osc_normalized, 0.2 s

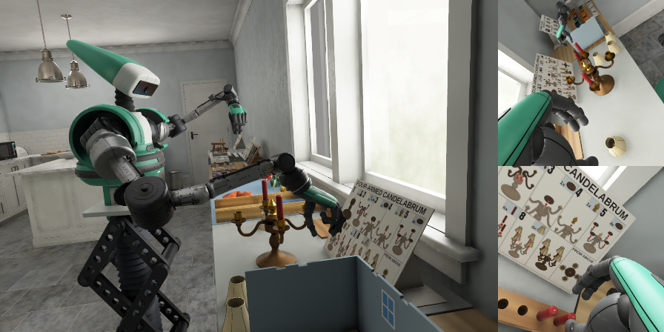R 598 -318 216, 0 0 -100, 100 3 0, 33, tips 15 23 124, 24 71 126, 6 71 125, -10 40 66, -22 39 60. L 381 421 465, 0 0 -100, -28 96 0, 41, tips 15 -19 124, 24 -75 126, 6 -75 125, -10 -40 66, -21 -39 60. Base. Camera 396 -1133 538, 2 99 -16, 100 -3 -8

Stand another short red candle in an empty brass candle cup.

[0.068, -0.120, -0.084, 0.004, -0.001, -0.207, 0.32, 0.000, 0.000, 0.000, 0.000, 0.000, 0.000, 0.000, 0.000, 0.000, 0.000, 0.000, 0.000, 0.000, 0.000, 0.000, 0.000, 0.000, 0.000, 0.000, 0.000, 0.000, 0.13, 0.000, 0.000, 0.000, 0.000, 0.000, 0.000, 0.000, 0.000, 0.000, 0.000, 0.000, 0.000, 0.000, 0.000, 0.000, 0.000, 0.000, 0.000]
